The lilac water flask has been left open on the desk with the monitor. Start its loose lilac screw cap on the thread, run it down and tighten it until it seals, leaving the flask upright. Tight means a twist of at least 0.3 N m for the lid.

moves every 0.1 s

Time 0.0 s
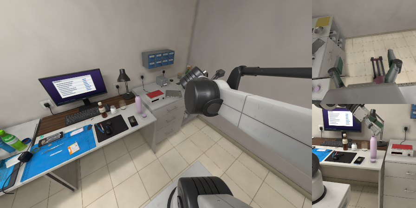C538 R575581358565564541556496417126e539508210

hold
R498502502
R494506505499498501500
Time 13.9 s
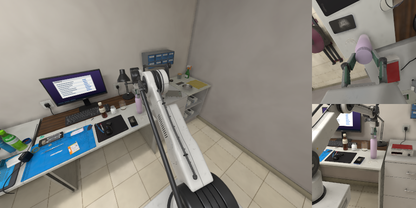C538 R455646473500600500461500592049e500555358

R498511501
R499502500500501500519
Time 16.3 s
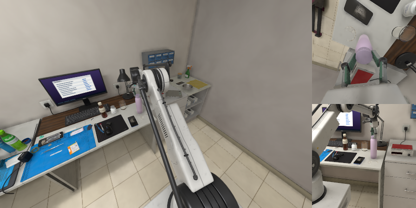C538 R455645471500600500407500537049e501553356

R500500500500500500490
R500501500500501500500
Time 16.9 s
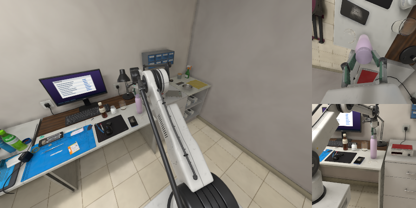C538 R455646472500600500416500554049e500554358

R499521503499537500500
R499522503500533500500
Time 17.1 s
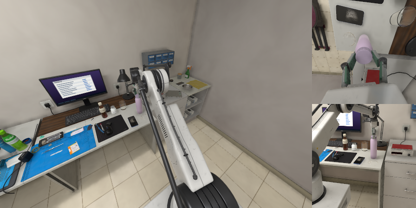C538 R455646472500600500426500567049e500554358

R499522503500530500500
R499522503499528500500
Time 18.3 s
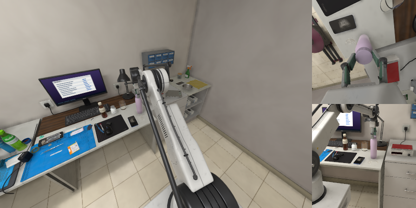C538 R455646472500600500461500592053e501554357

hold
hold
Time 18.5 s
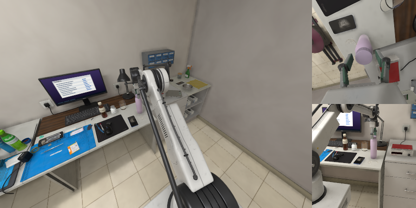C538 R455646472500600500461500592077e501553357

hold
hold
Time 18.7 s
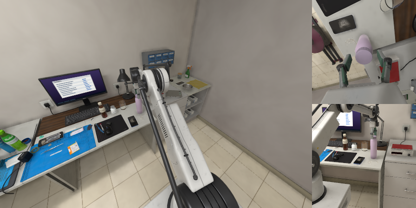C538 R455646471500600500461500592079e501553356

R500499500
R500494500
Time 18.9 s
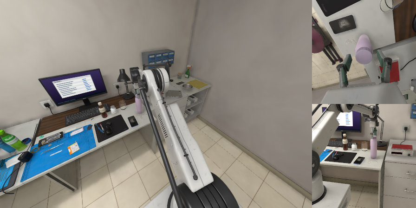C538 R455645472500600500461500592079e501553356

R500488500
R501475498501500501500
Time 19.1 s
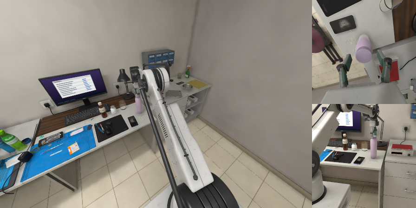C538 R455643471500600500461500592080e501553356

R502466495504500502500
R505463488509500504500
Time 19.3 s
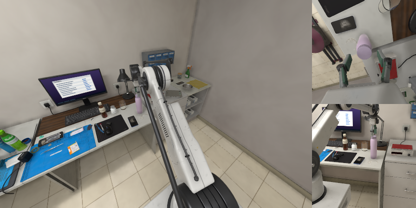C538 R456637471499600502461497592079e502549354

R508467480515500506500
R510474474518500507500
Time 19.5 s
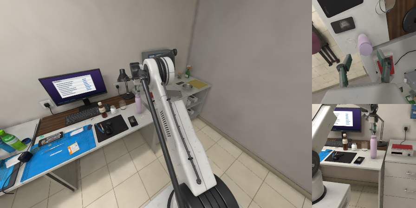C538 R456633469497600508461491592079e504540349

R511479472520500508500
R511481472520500508500
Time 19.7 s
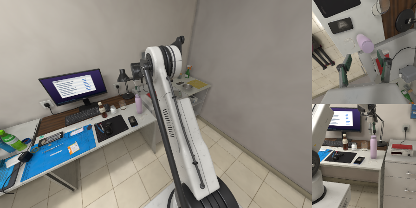C538 R458629463491597522462476589079e507529340

R511483473520500508500
R509485477516500506500
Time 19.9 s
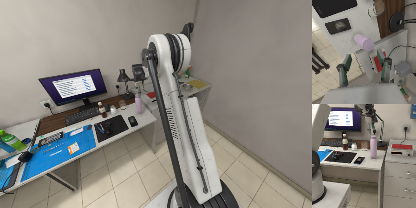C538 R460626459487594533464465586079e510521332

R507489483512500505500
hold
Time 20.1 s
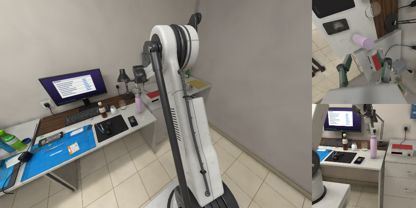C538 R461624456484591539465458584079e513516327

R502498496
hold
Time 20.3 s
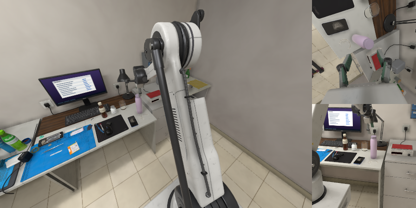C538 R462624455484590540465457583079e513515325

hold
hold
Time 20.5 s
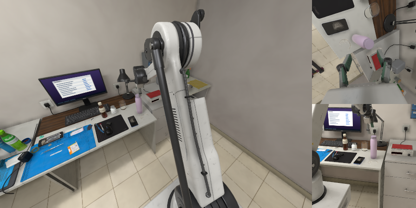C538 R462624455484590540465457583079e513515325

hold
hold
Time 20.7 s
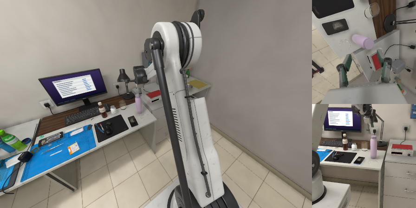C538 R462624455484590540465457583079e513515325

hold
hold
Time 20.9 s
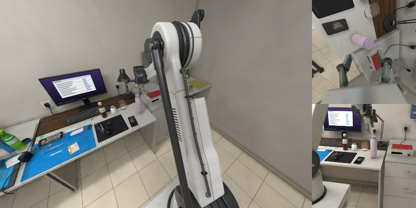C538 R462624455484590540465457583079e513515325

hold
hold
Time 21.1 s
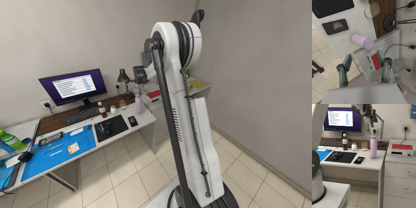C538 R462624455484590540465457583079e513515325

done
